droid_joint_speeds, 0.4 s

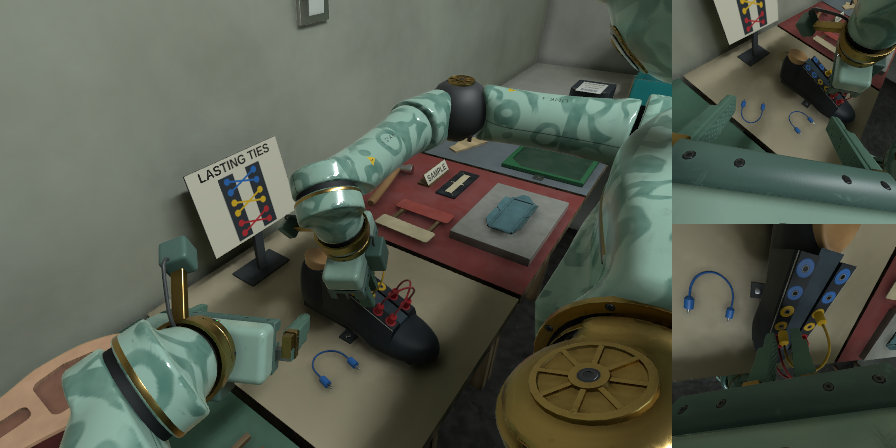R joints 105 -6 -94 88 -134 134 18, 414 35 103, -3 -35 -94, 43 -85 30, 17. L joints 74 93 -63 135 -75 40 -41, 435 230 190, 43 -73 -54, -86 -51 0, 110. Torso joints 231. Base. Camera 127 432 549, 55 -63 -55, -77 -64 -3

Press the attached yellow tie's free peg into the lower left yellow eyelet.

[0.01, 0.01, 0.01, -0.03, 0.04, 0.01, -0.05, 1.00, 0.00, 0.00, 0.00, 0.00, 0.00, 0.00, 0.00, 0.00, 0.000, 0.000, 0.000, 0.000]
